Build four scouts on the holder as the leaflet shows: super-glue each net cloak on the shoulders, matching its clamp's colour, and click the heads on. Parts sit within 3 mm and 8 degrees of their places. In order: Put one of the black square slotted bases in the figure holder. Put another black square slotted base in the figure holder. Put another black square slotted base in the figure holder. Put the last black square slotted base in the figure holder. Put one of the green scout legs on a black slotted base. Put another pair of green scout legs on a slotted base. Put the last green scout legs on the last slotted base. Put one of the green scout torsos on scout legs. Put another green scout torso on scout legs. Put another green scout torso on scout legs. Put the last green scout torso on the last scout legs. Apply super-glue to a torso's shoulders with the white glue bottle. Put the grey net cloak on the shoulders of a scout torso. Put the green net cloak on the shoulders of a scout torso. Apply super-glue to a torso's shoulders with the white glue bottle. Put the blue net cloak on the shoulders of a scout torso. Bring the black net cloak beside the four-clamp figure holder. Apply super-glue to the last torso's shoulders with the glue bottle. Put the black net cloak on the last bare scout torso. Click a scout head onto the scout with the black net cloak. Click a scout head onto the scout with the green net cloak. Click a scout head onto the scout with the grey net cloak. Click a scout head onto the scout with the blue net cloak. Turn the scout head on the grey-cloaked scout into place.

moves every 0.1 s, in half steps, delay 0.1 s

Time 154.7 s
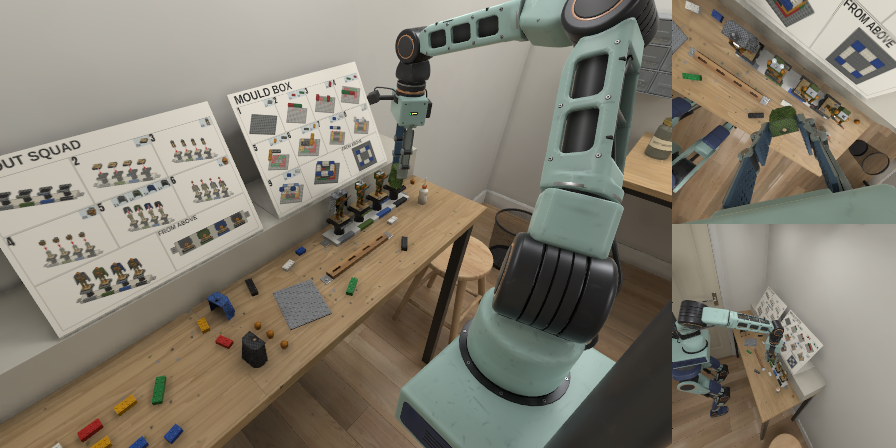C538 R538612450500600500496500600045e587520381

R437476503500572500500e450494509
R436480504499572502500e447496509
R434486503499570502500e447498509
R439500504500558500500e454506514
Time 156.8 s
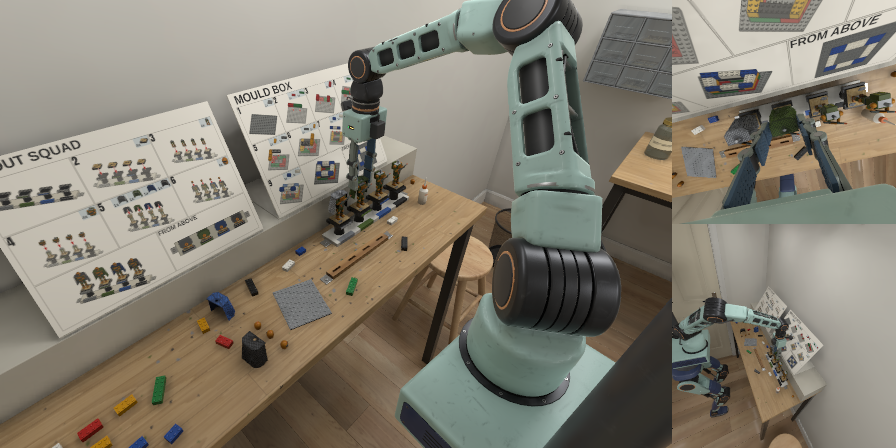C538 R515624452500600500569500573045e568523388

R500512500
hold
hold
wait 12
R500498500
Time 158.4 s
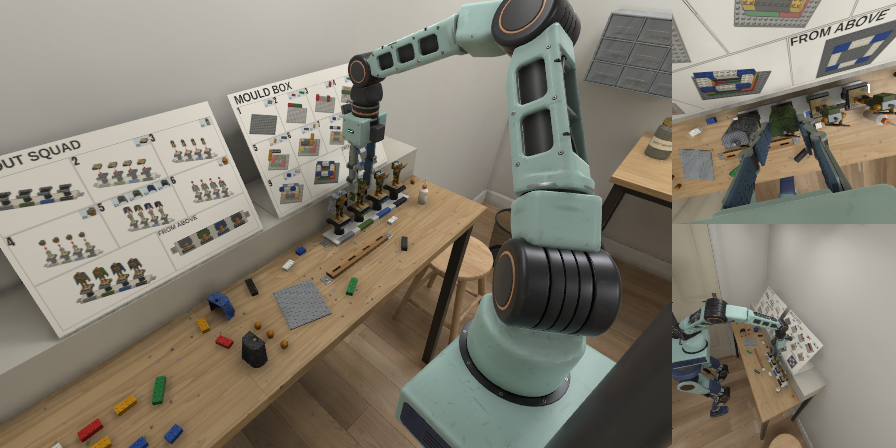C538 R515626452500600501569500573045e568524389

R500492500
R500492500
hold
hold
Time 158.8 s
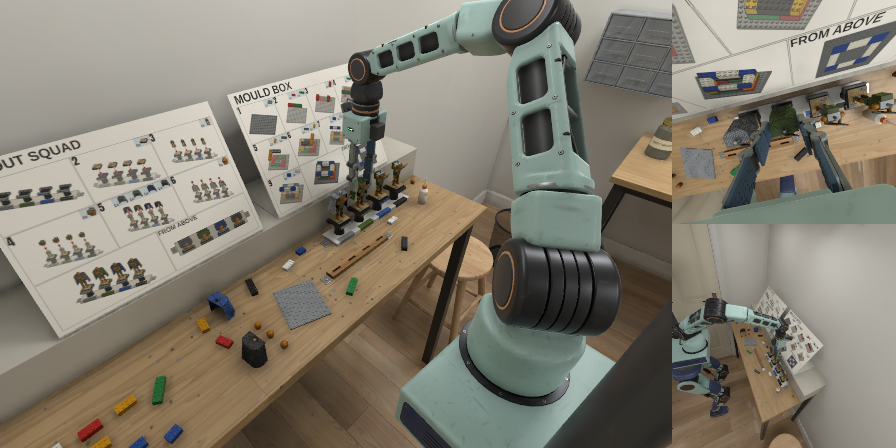C538 R515624452500600500569500573045e568523388

hold
R502494501
R502484501
R500466500
R498454499e505488489
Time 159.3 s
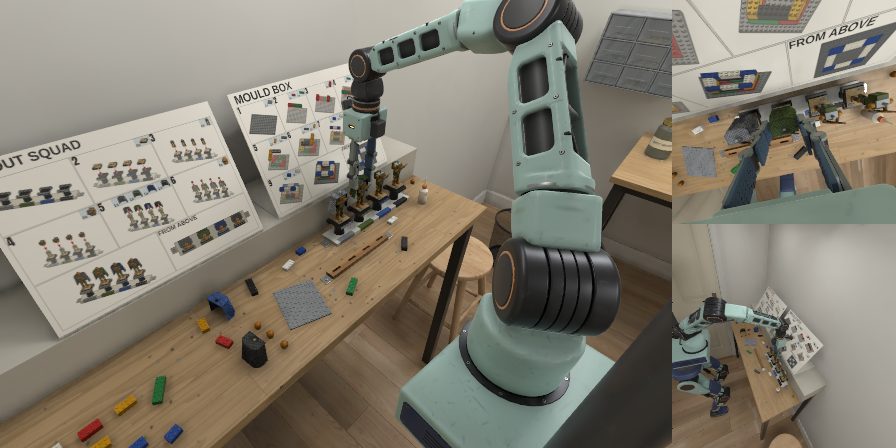C538 R515622452500600500569500573045e568523388

R501466498
hold
hold
hold
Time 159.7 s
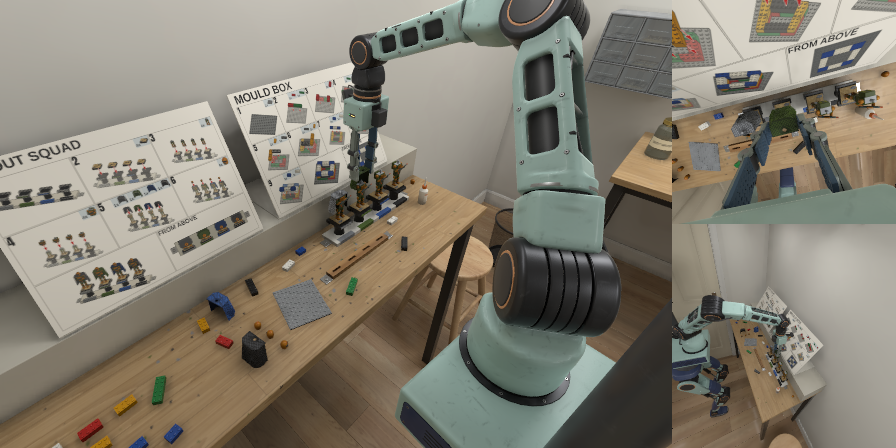C538 R515616452500600500569500573045e569521386

R497524500498500496500
R497546500495500494500
R499542502496500495500
R500522500
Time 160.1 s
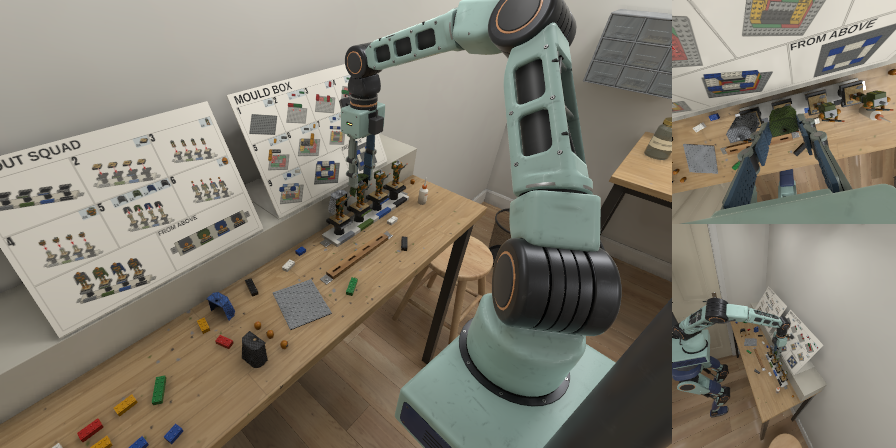C538 R515623452503600497569500573045e567524389

R501514498
R500516500
R502512501
hold
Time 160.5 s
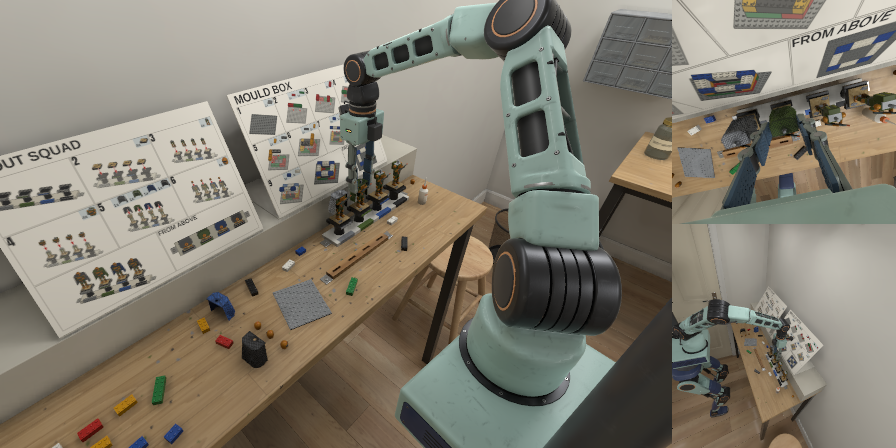C538 R515626452503600498569499573045e566525390

hold
R500506500
hold
hold
hold
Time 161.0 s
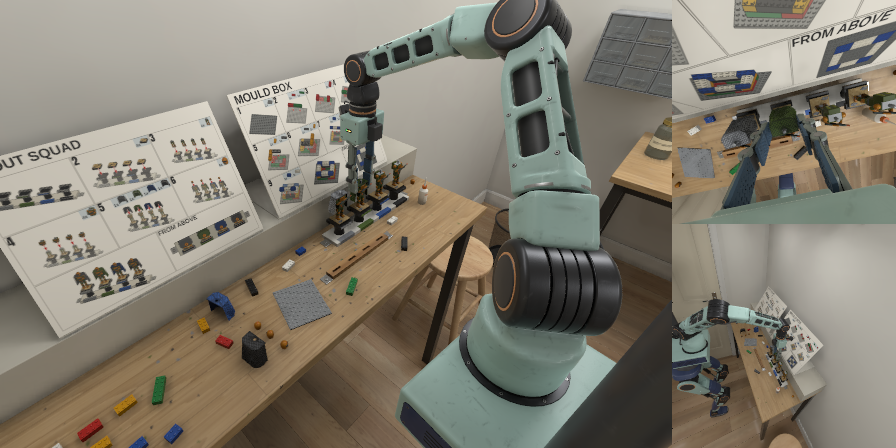C538 R515626452503600498569499573045e566525390

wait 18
R500498500
R500492500
R500492500
hold
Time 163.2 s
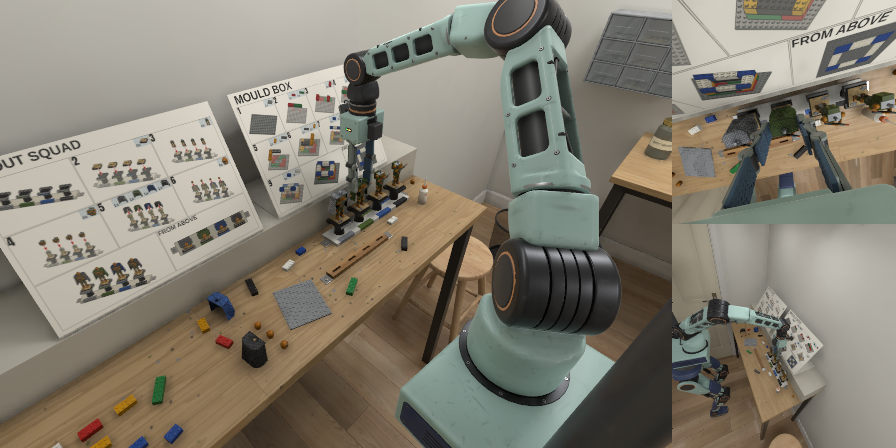C538 R515625452503600498569499573045e566525390

R502498501
hold
R500500500
R500504500
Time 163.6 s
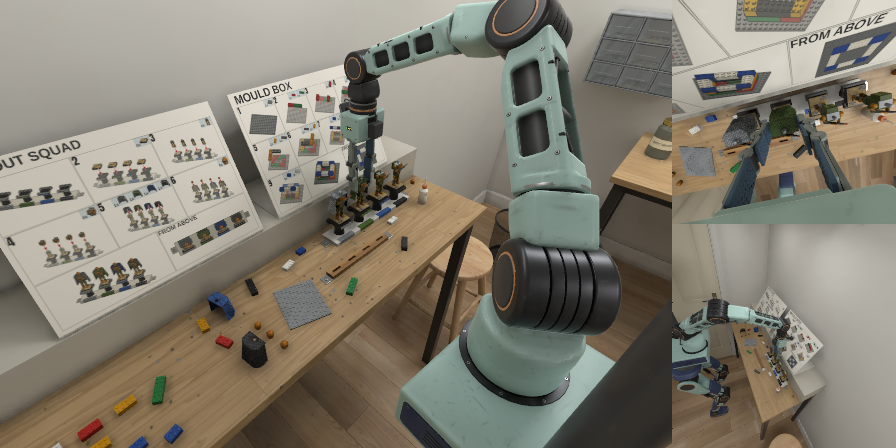C538 R515624452503600498569499573045e566525390

R500508500
R500510500
R500508500500500500510
hold
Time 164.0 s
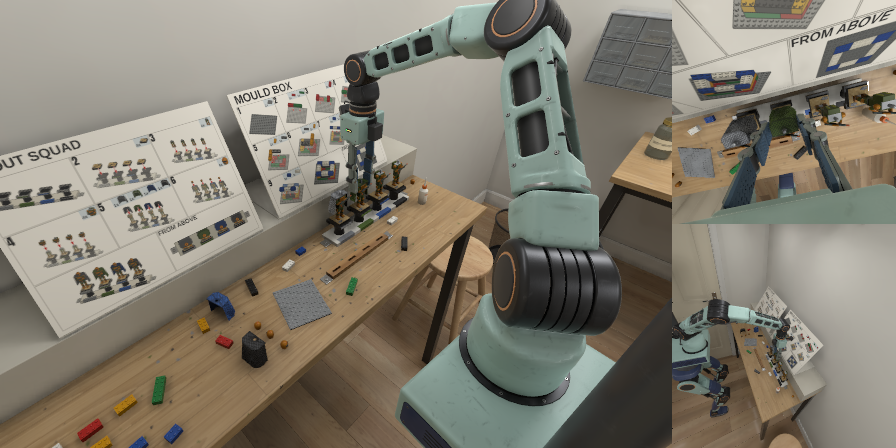C538 R515626452503600498569499573045e566525390

hold
hold
hold
hold
R500492500
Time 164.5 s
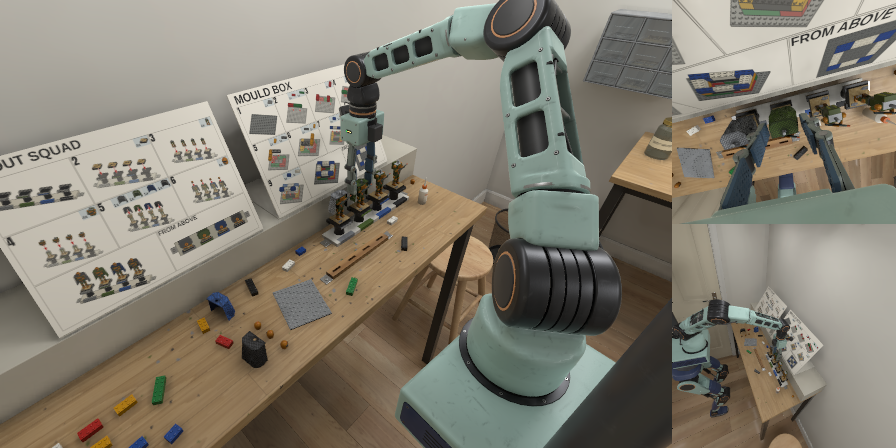C538 R515626452503600498569499573055e566525390

R500482500
R500470500
R503464500500502500489
R517464504502516504500
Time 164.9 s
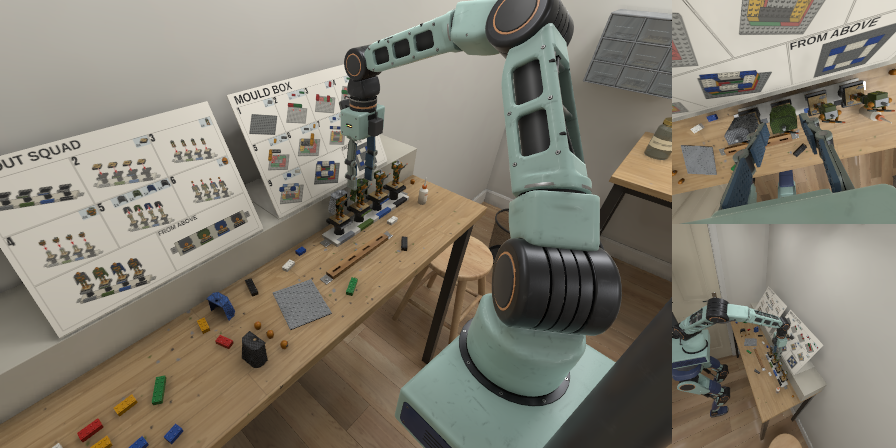C538 R515621452503600498569499572055e566524389

R534472511505532511500e538478477
R547486516507548517500
R552498517508560523500
R552506517506566526500
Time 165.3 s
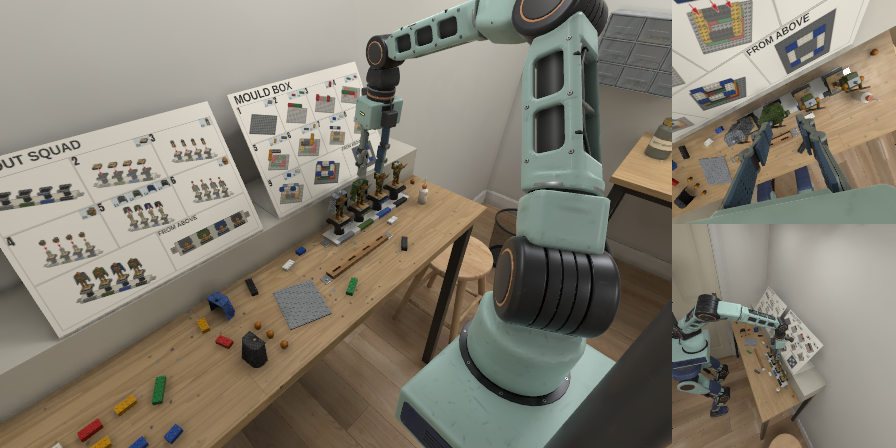C538 R523617454494600503586504551044e572519384

R550508515502564528500
R551512518499562529500
R551512518498562530500e555498477
R552514517494562533500
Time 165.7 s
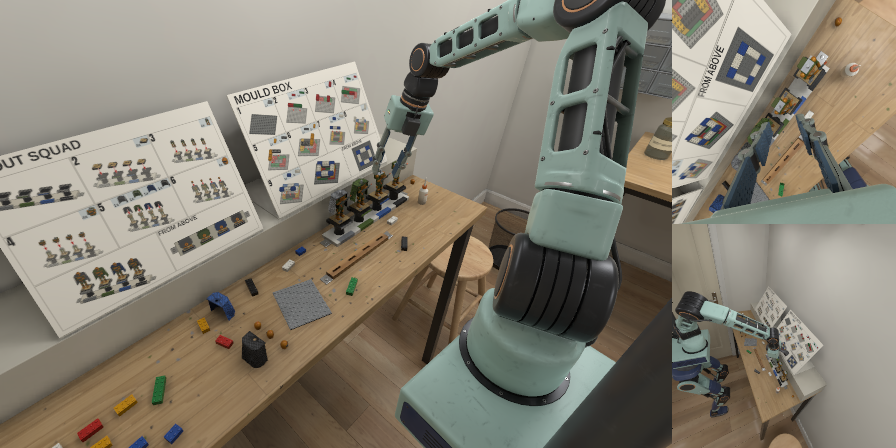C538 R534619458477596512597523505044e582515377

R552514517492562533500
R552516517490560535500
R550516515488558535500
R550516515485556539500
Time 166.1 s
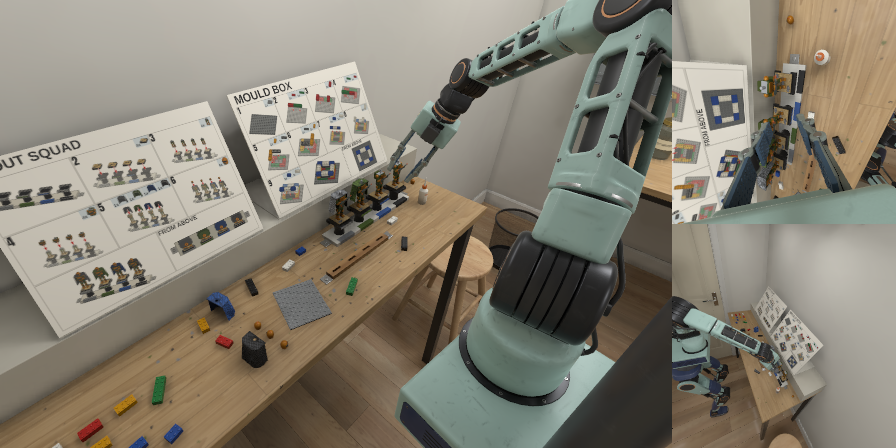C538 R545622461460589521580545461044e594516373

R551518518483554539500
R549518517480552540500
R549520517479552541500e572548491
R549522514477550543500
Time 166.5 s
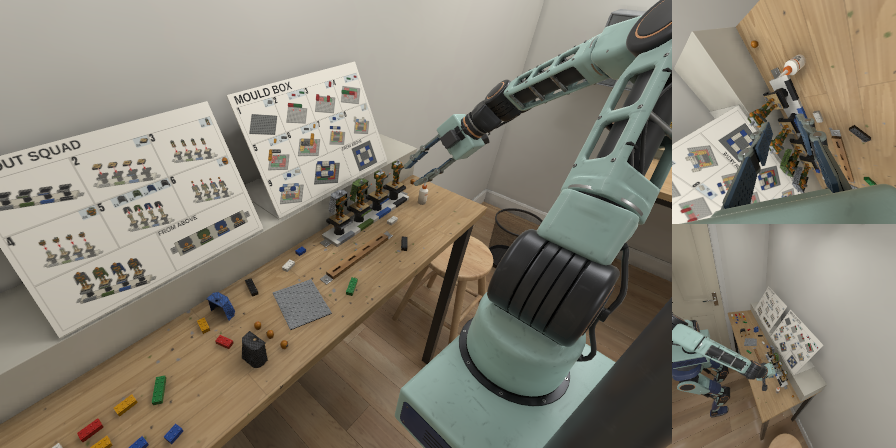C538 R556626464446579529541555427044e608523371

R547522516475546543500
R546526515472544544500
R544530514470542547500
R542534513470540547500
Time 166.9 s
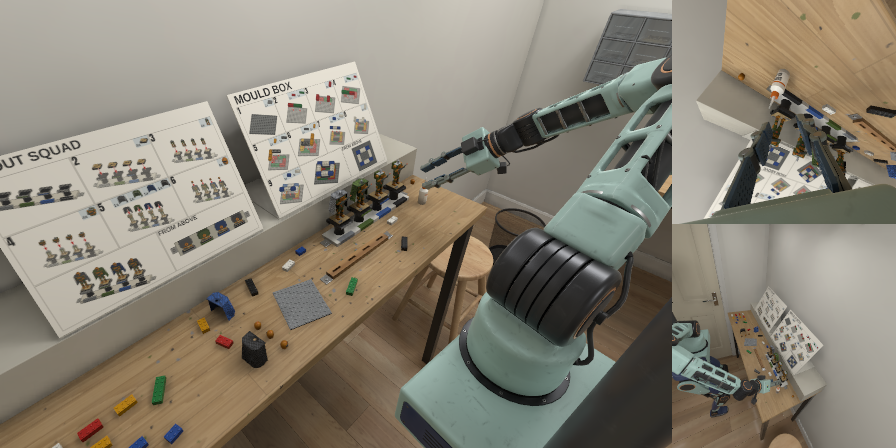C538 R566632467433565536495544411044e621535370

R540536513467538548500
R534540511467534548500
R529548508466530545500
R518546505475520532500e523566502
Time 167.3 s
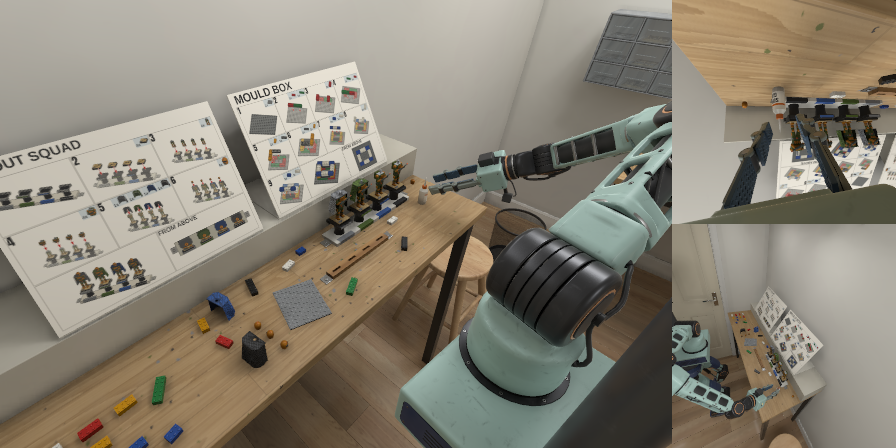C538 R574640470423549542459513410044e631551370

R508536503489510516500
R503520502
R502506501500502500500
hold
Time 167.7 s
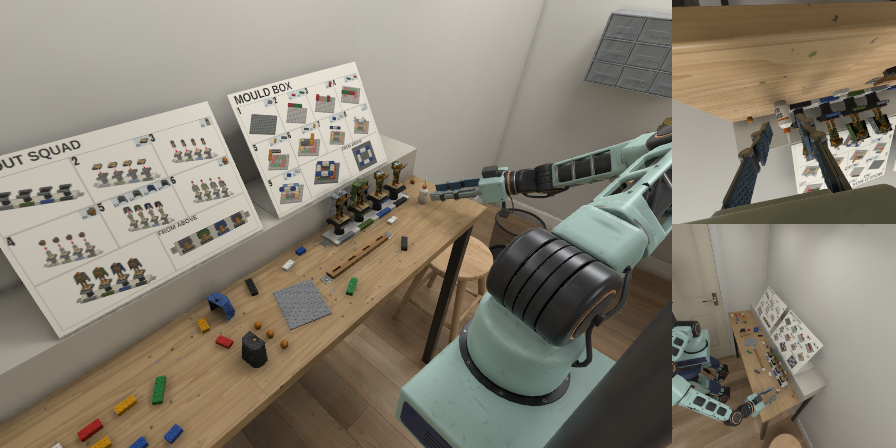C538 R575647470421544543452500412044e634562371

R500500500
hold
R489506505
R480512511
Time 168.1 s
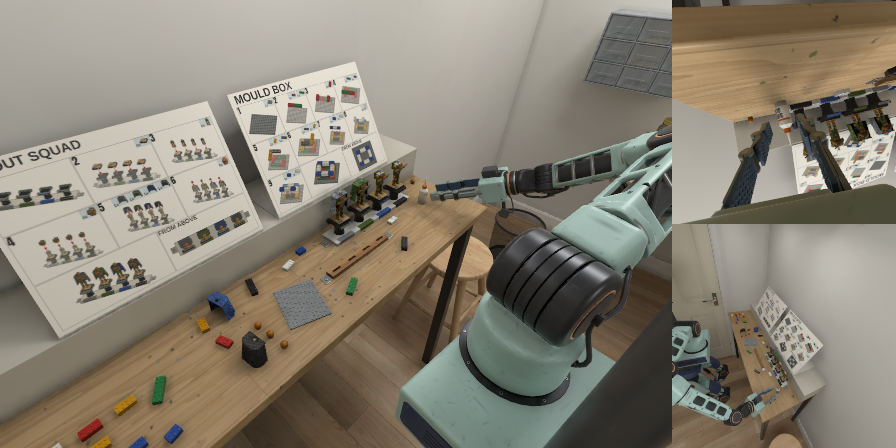C538 R575647471421544544452500412044e634561371

R471518517
R466518518
R470516515
R476514513
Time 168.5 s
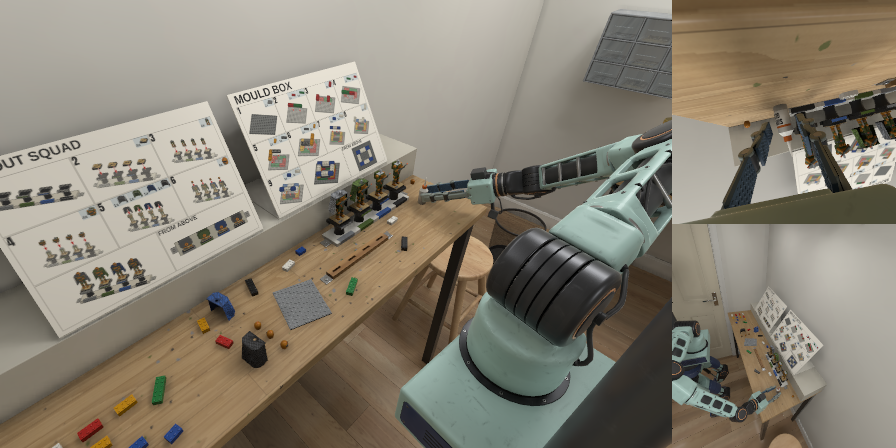C538 R569650474421544543452500412044e632564375

R484508509
R491504506
R496502502
hold
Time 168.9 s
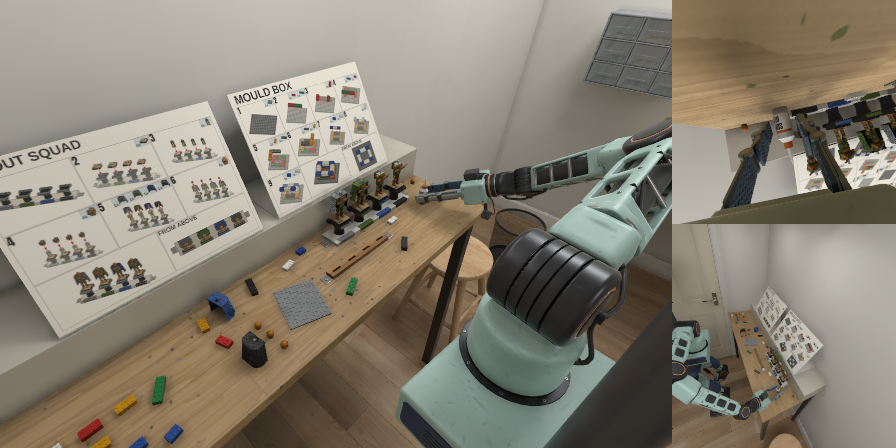C538 R566652476421544543452500412044e630566377

R500500500500500500479
R500500500
hold
hold
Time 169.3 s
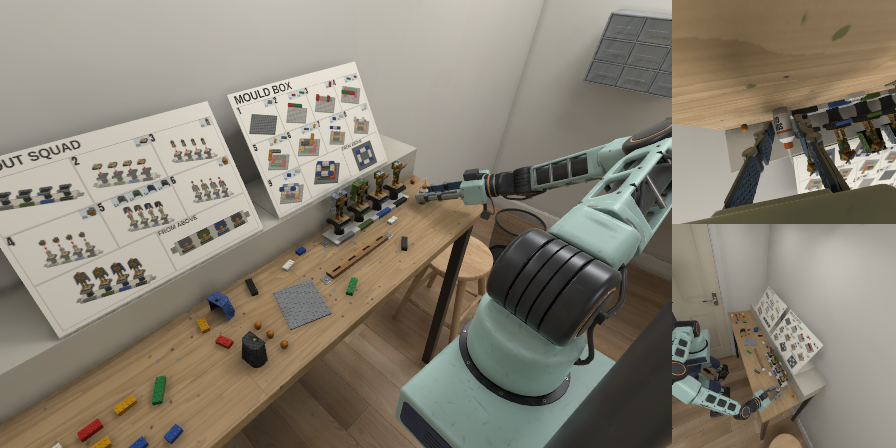C538 R566652476421544543452500412030e630566377

hold
R500500500500500500497
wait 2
R500486500
R498472499501500498500
R498456499512494494500
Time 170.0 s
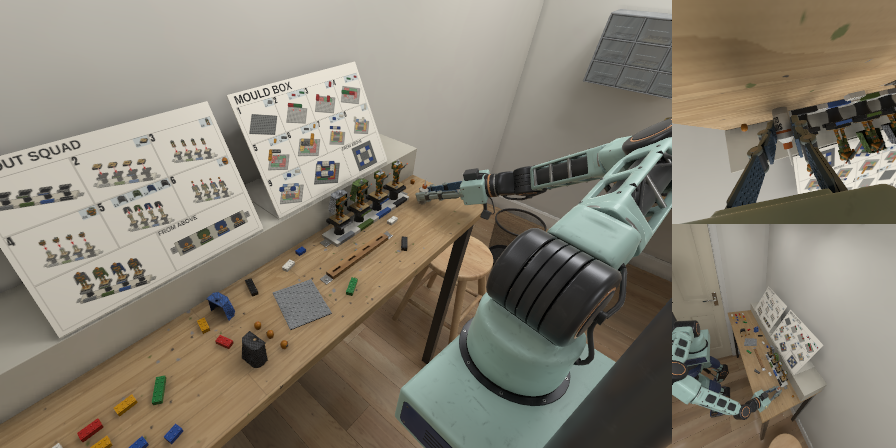C538 R566651476421544543452500412025e630566377

R500448500526486487500
R500444500541476480500
R498444499552470475500
R498444499557468471500e514490476
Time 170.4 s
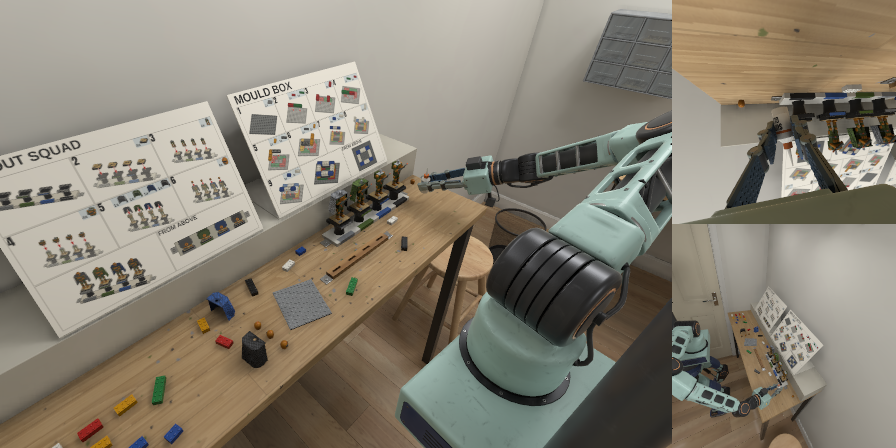C538 R566641476421544543462520410025e631560374

R498444499557470471500
R494444498558468472500
R491446499558468472500
R488446499559470471500
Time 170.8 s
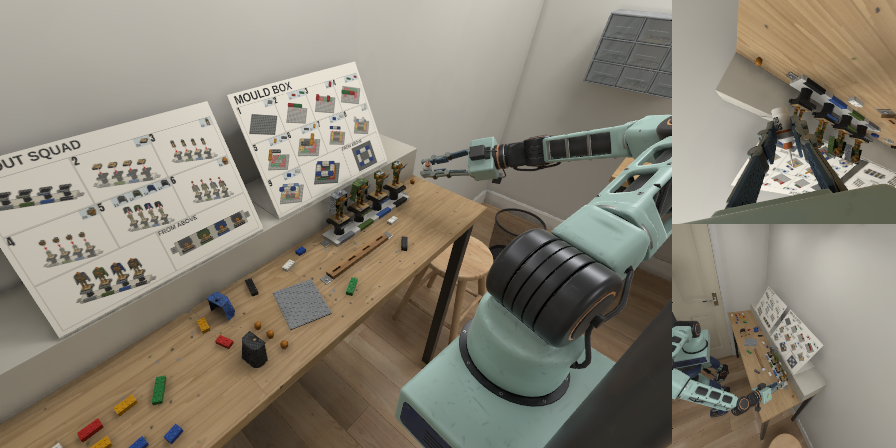C538 R565628476420543543492563422025e634557369

R482448497559470471500
R467462494558470472500
R456478494557470474500
R447486492558470472500e509526501
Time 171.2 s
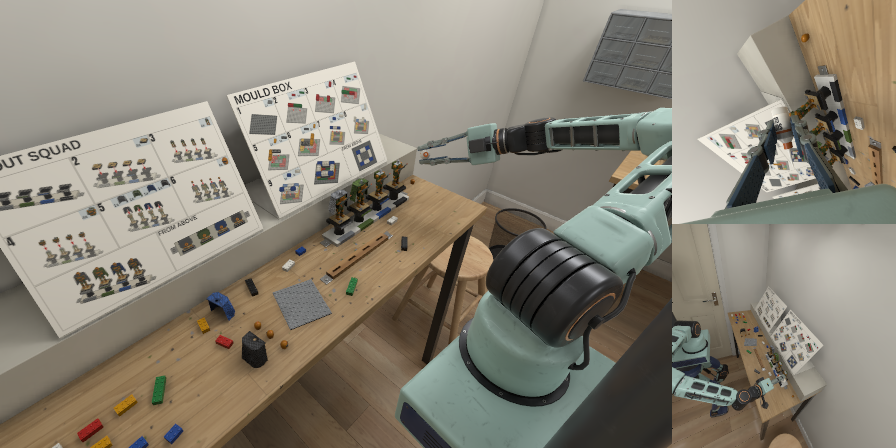C538 R561618475420542543523588458025e635556366

R446490494558470472500
R446490494557472474500
R446490494558472472500
R447490492558472472500
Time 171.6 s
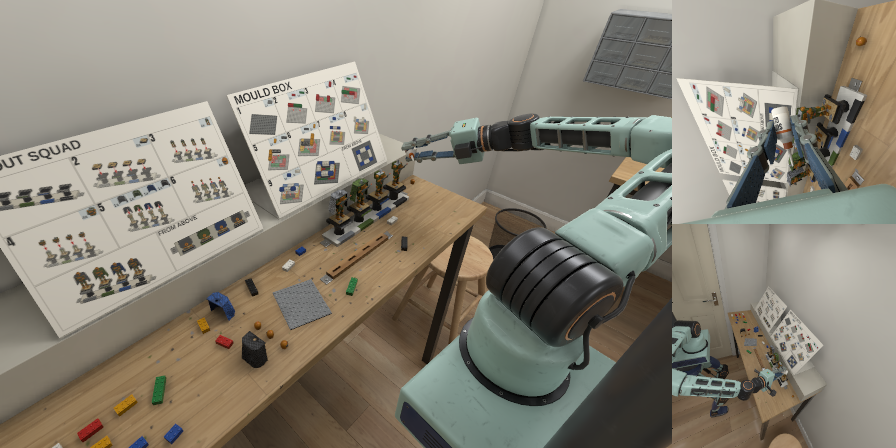C538 R549615474418540542546588506025e637561367

R447490492558472472500
R447492492558472472500
R444490493558472472500
R446490494558472472500
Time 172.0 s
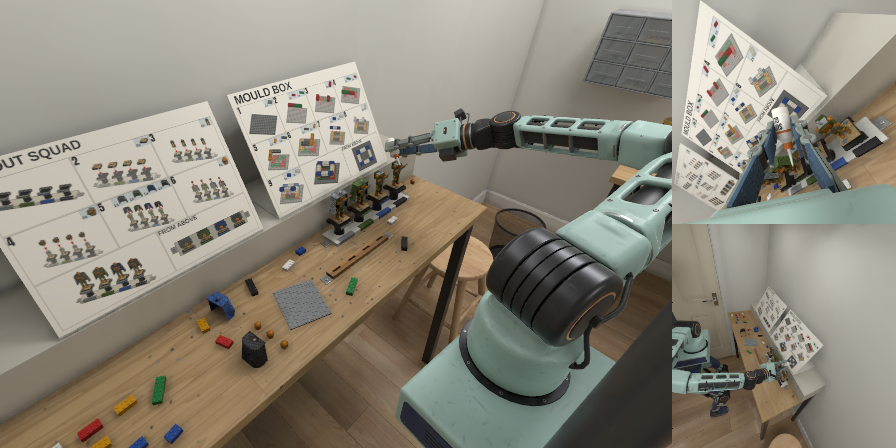C538 R537613472418539542557564552025e636565369

R446490494558472472500
R444492493560472473500
R447494492553476476500
R460508494537484485500
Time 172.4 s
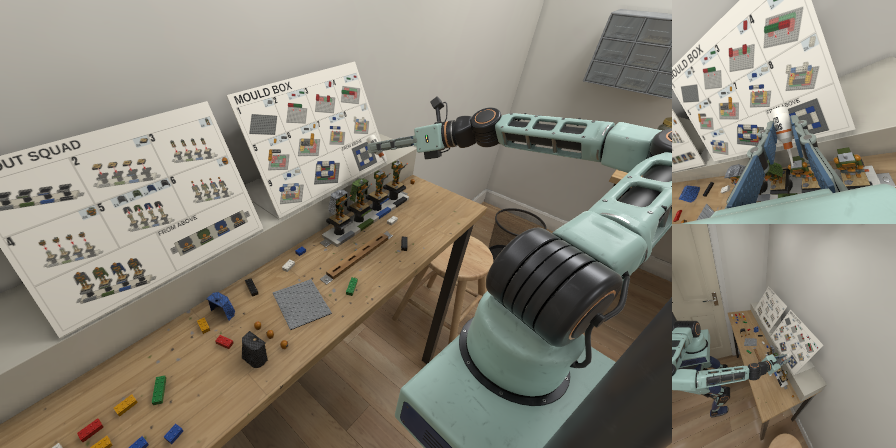C538 R526611471417538541552526581025e634568373

R473518496520490492500
R488514499507496497500
hold
hold
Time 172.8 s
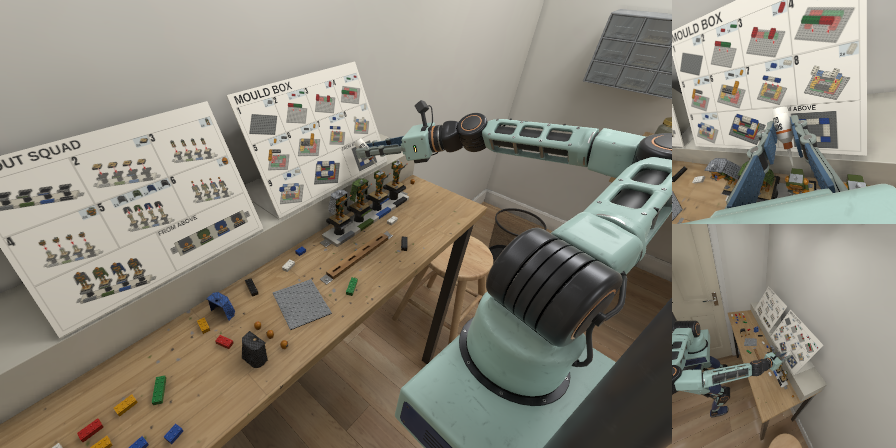C538 R518613470416537540544500590025e633572376

hold
R499512494
R495522489
R499522492
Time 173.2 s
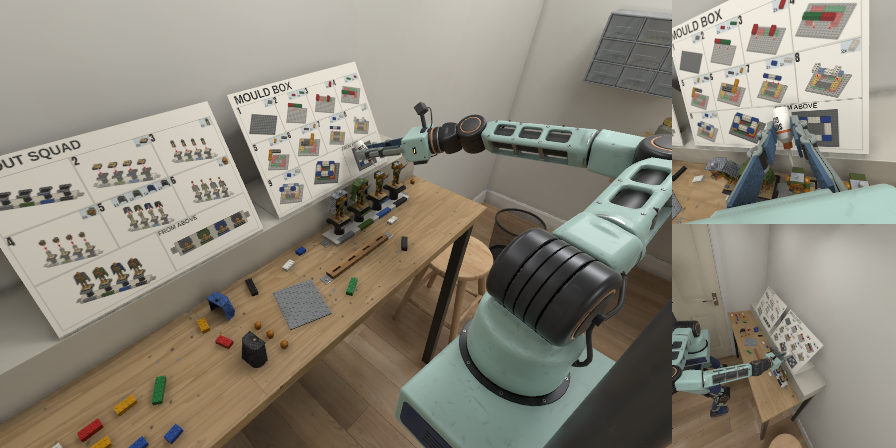C538 R518615469416537540544500590025e633572376

R501514496501500498500
R501506498
hold
R498494503
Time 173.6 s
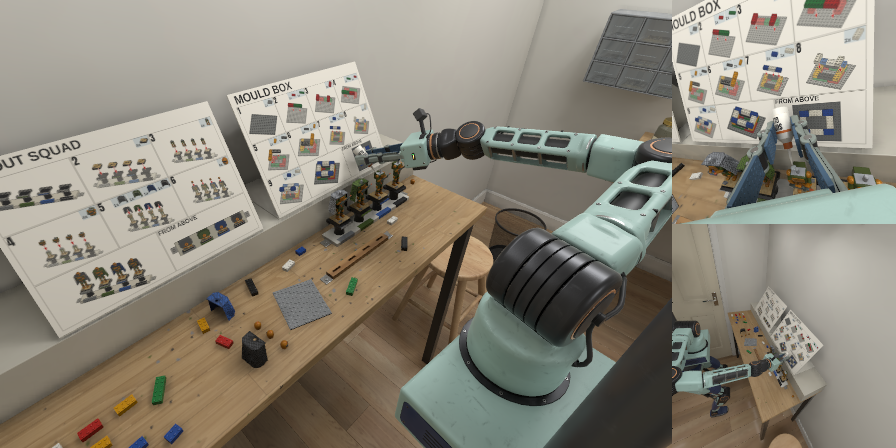C538 R518617468417537541544500590025e633573375

R497488508
R504490515
R515496517
R516500511
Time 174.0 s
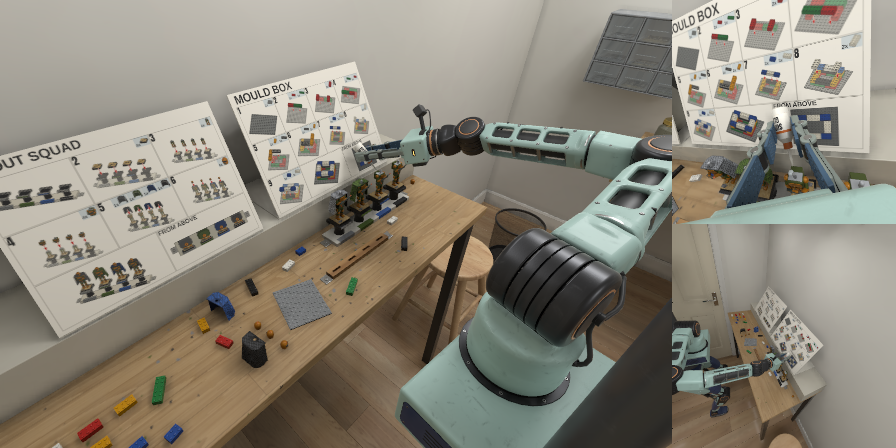C538 R518616471417538541544500590025e632573376

R510504502
R506508499
R504510498
R501506498
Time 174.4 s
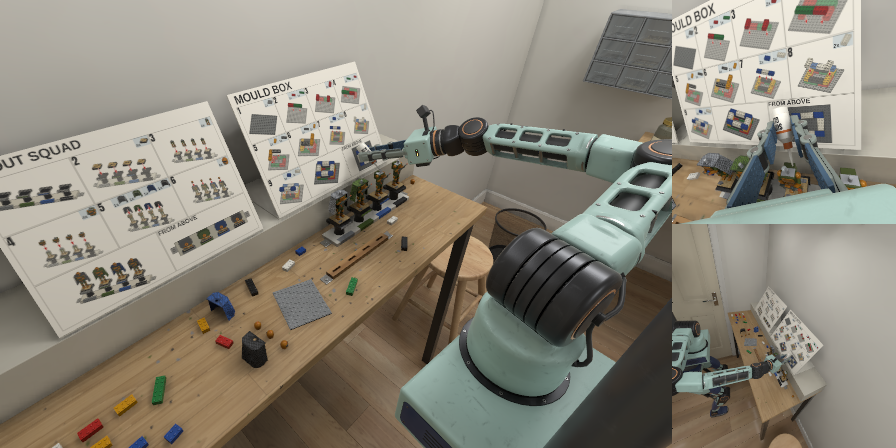C538 R520617471417538540544500590025e633574376

hold
R498492503
R498486506
R505484513
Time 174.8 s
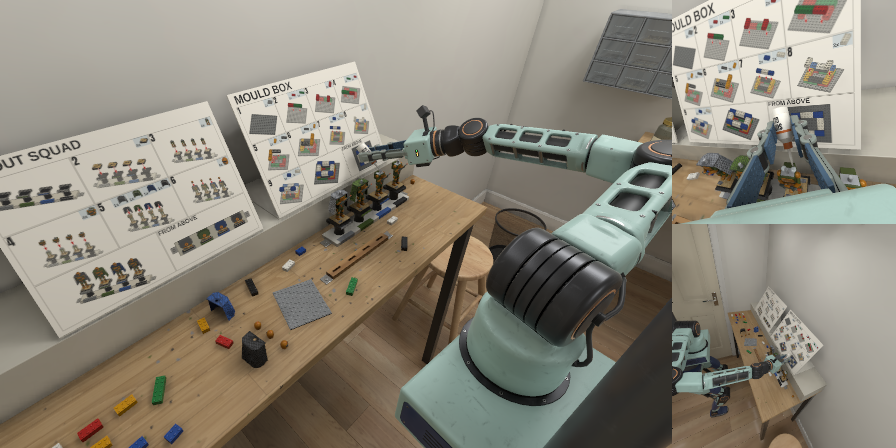C538 R520616472417537541544500590025e633574376

R518488523
R528494529
R534498536
R534500536e497524505
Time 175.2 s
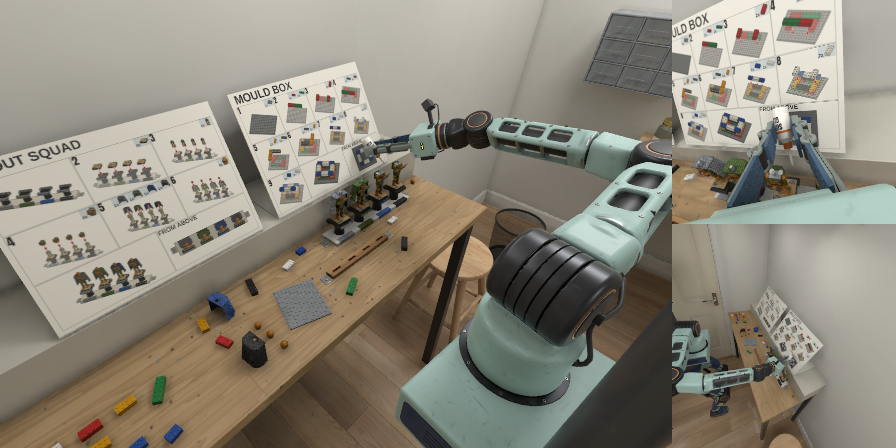C538 R525614477417538541544500590025e632575377

R535500534e497526508
R524500524e498514503
R514500515
R505504506
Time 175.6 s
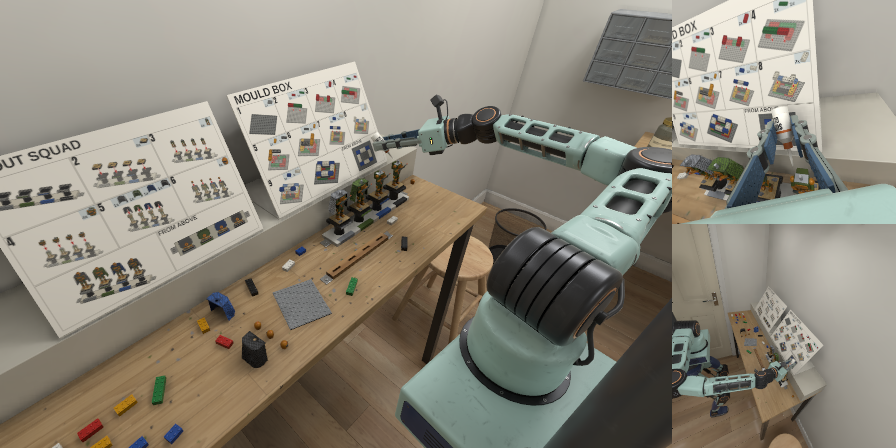C538 R531615483417538540543500590025e631579378

hold
hold
hold
R496508499
R493514500
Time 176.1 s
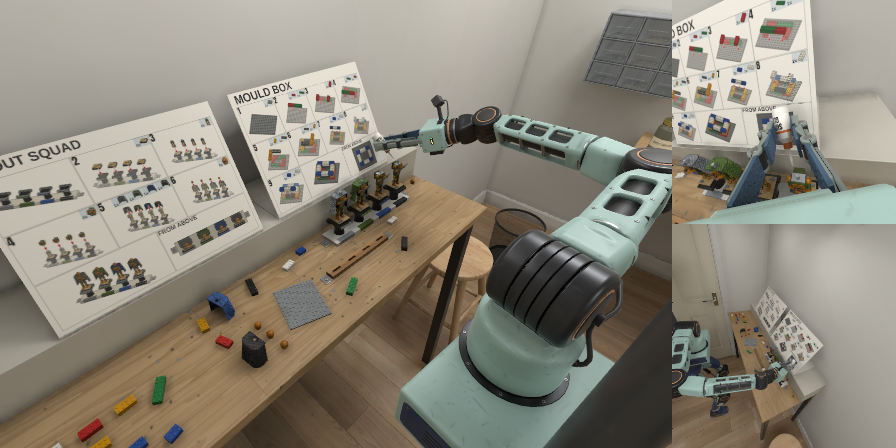C538 R531614484417538541544500590025e631579378

R496516499
R501512498
hold
hold
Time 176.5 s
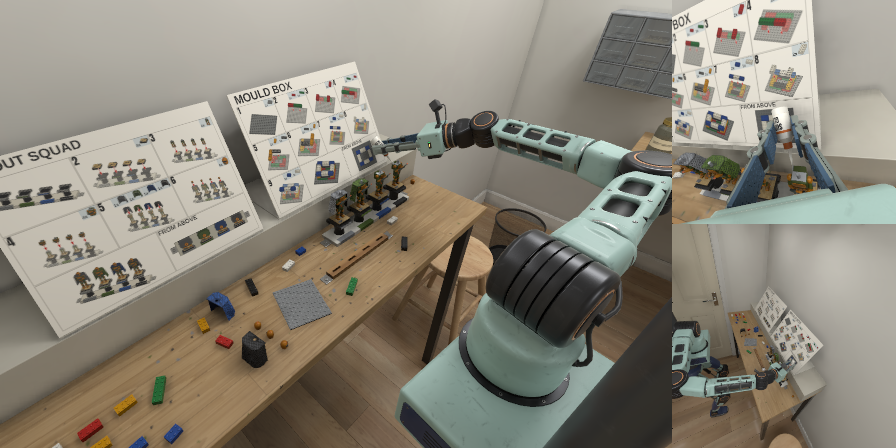C538 R531617483417538541544500590025e631581378

R499492504
R499488509
R504490515
R513496516
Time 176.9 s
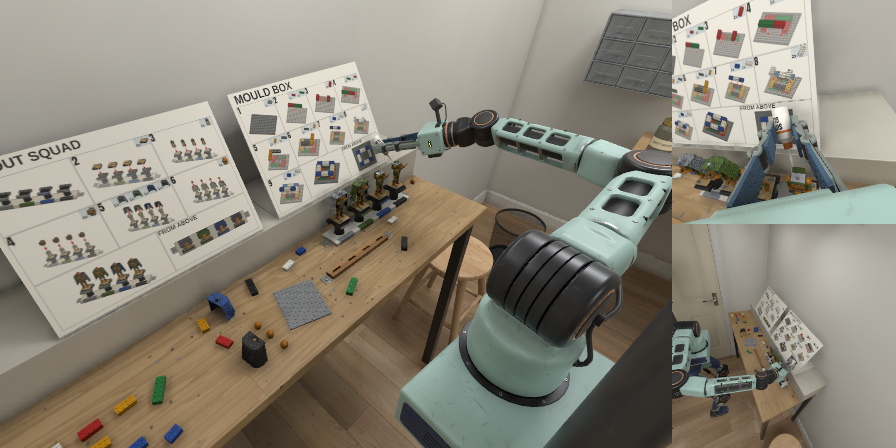C538 R531617484417538541544500590025e631580379

R515502510
R509504501
R506508499
R504510498
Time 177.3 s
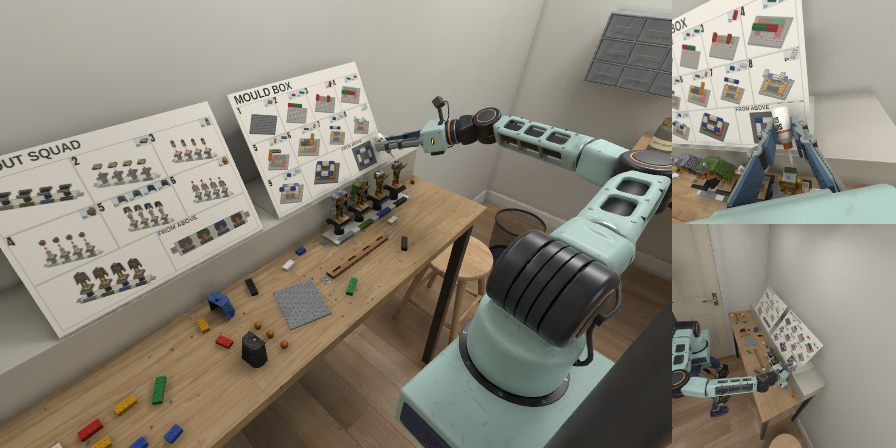C538 R533616486417538540544500590025e630581380

hold
hold
R497492500
R495484504
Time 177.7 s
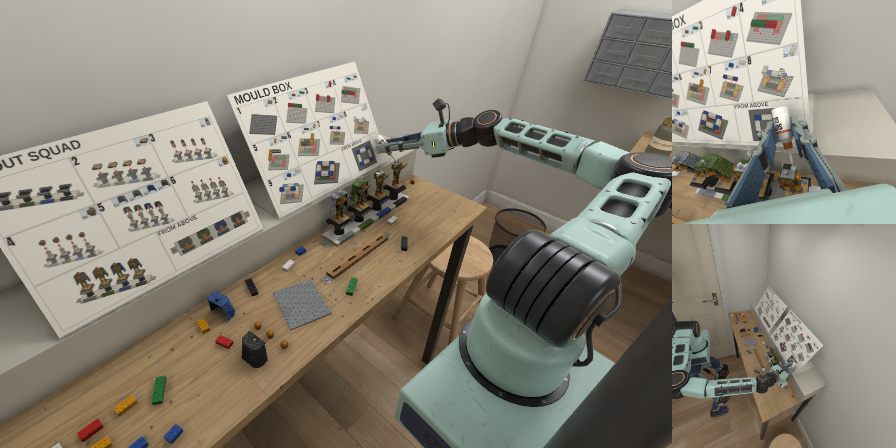C538 R533617486417538541544500590025e630582379

R497478505
R499478504
R500484503
hold
